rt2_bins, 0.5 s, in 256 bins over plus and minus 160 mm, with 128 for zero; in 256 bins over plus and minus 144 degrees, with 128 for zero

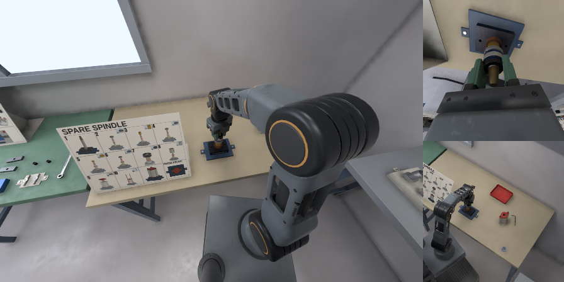R 415 176 132, 0 0 -100, 63 -77 0, 33. Base. Head 5 54. Camera 13 173 633, 58 5 -81, 9 -100 0

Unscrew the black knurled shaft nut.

0 128 128 129 128 128 164 188 128 128 128 128 128
